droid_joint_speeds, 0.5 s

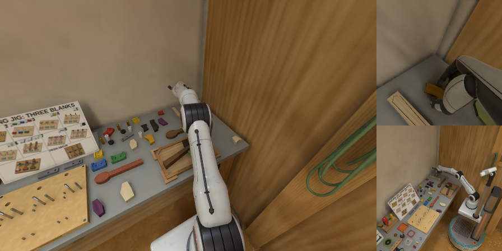R joints 19 55 55 -48 50 65, 849 -338 10, 21 5 -98, 31 -95 2, 23, tips 21 35 176, 22 98 178, 9 62 105, -14 57 94, -31 56 85. Torso joints 469. Base. Camera 16 115 672, 66 -36 -66, -48 -88 0

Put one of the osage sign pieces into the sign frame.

[0.00, 0.00, 0.00, 0.00, 0.00, 0.00, 0.90, -0.001, 0.011, -0.001, 0.000, -0.016, 0.001, 0.000, 0.000, 0.000, 0.000, 0.000, 0.000, 0.000, 0.000, 0.000, 0.000, 0.000, 0.000, 0.000]
